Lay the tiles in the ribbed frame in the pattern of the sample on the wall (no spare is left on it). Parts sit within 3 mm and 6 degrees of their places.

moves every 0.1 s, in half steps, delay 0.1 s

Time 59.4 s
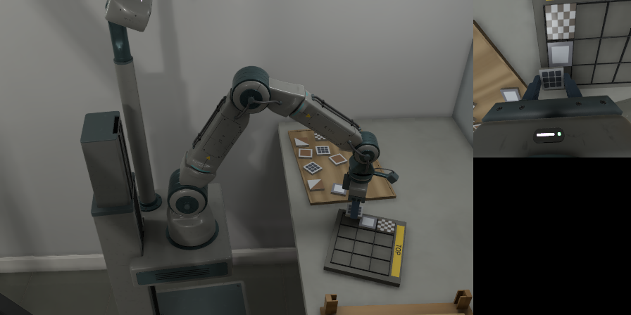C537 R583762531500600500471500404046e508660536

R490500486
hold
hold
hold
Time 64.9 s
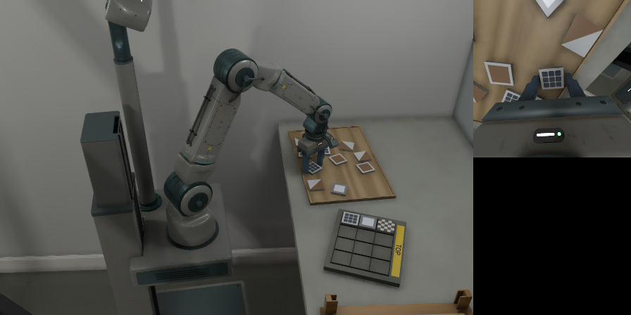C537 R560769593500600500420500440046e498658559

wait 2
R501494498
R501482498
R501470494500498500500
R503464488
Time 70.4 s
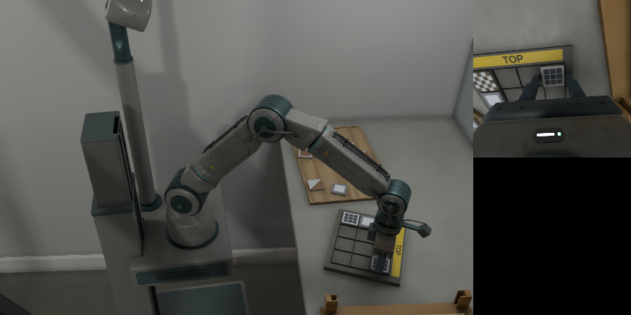C537 R593764485501600500469500405054e519670518

R476484591500496500500
R468490616500496500500
R466496627500494500500
R464498633500494500500
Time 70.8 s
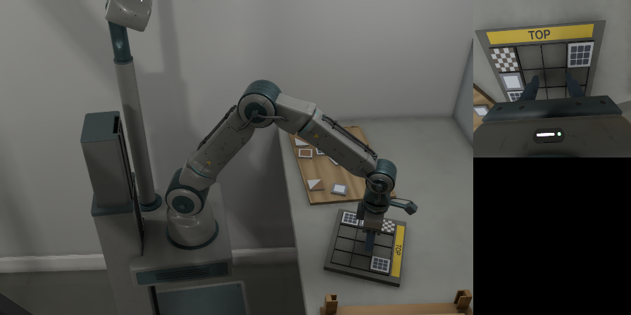C537 R587761504501600500472500404054e513664525

R464500633500494500500
R464500633502494501500
R464500633502494501500
R465500632500494500500
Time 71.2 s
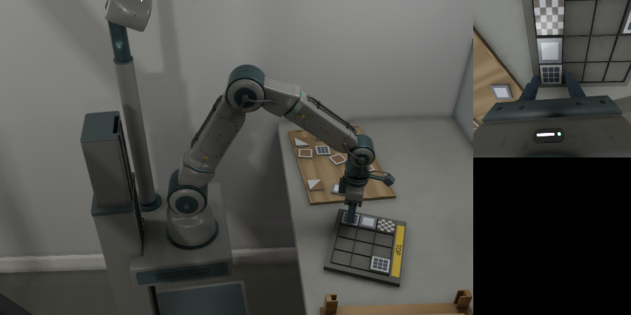C537 R580761531501600500476500403054e505658535

R465500632500494500500
R464500633501494503500
R465500632502494501500
R464500633500494500500
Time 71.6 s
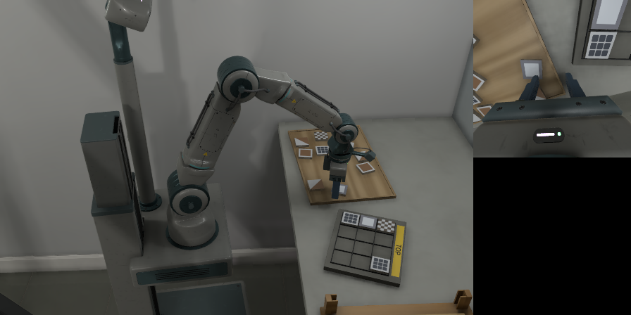C537 R572761558500600500480500402054e499656543

R464500631500494500500
R464504633502494501500
R465508632502494501500
R467512630500494500500
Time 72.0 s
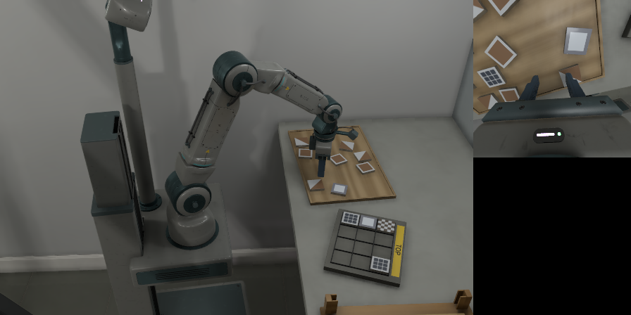C537 R564762585500600500484500401054e497656551

R469514626500494500500
R471514607
R478510585502496501500
R486506553
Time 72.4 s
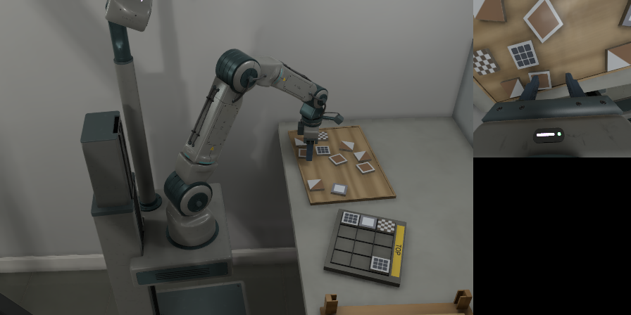C537 R558765609500600500487500401054e499659561

R492502528
R499500509501500498500
hold
hold
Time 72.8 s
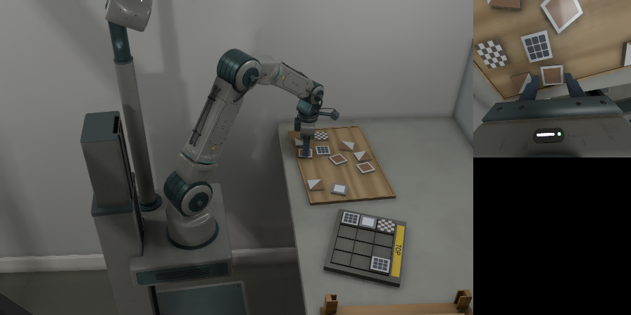C537 R556765614500600500488501401054e500661564

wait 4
R499500497
hold
hold
hold
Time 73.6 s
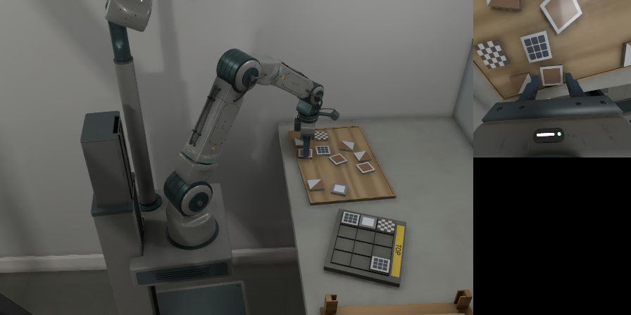C537 R556765614500600501488501401054e500661564

R500510500e509504496
R500520500
R500522500
R499514502
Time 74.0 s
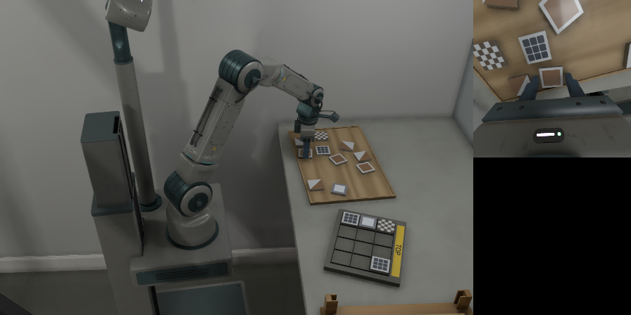C537 R556768614500600501488501401054e501661564

hold
hold
hold
R500500500500500500488
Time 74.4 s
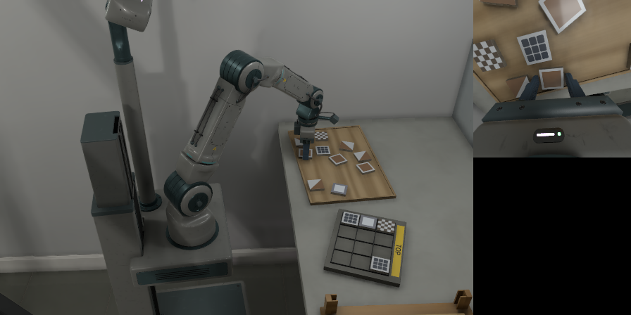C537 R556769614500600501488501401054e502662564

hold
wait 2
R500498500
R500490500
R501478498
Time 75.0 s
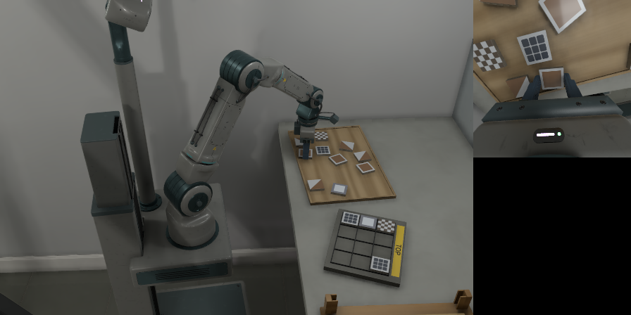C537 R556769614500600501488501401046e502662564

R502466489
R505462477
R509464444500502500500
R515474411500504500500
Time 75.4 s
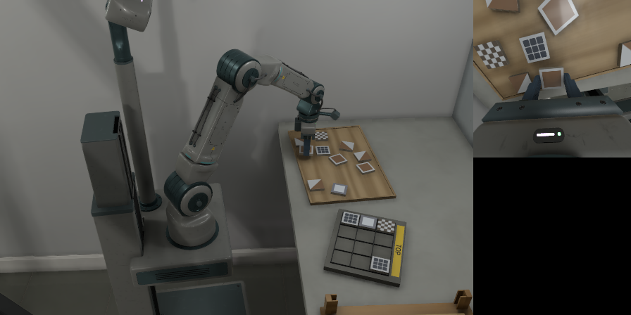C537 R557763612501600501488501401046e499660562

R521482386500506500500
R522490377499506502500
R522496373499506502500
R522500370500506500500
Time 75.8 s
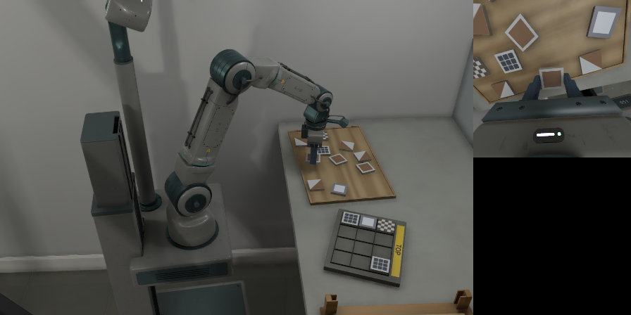C537 R561759592501600501485501401046e495656553

R524500371500506500500
R524500371498506499500
R524500371498506499500
R524498371500506500500
